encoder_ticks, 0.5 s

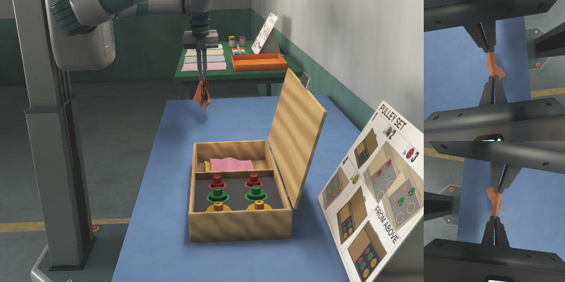R joints 111 9 -116 115 -81 53 -170, 464 63 993, 0 14 -99, 100 1 0, 4. L joints 85 46 -87 131 87 -84 -4, 461 156 993, 0 -14 -99, -100 -2 0, 4. Torso joints 753. Base. Camera 518 -1786 1379, -1 94 -33, 100 0 -4
3312,2145,725,3362,1123,2652,108,4,3011,2568,1063,3535,3040,1093,2002,4,753,0,0,2048

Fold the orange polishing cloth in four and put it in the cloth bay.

3346,2161,773,3371,1179,2692,92,6,3061,2568,1094,3547,3111,1064,2016,6,753,0,0,2048
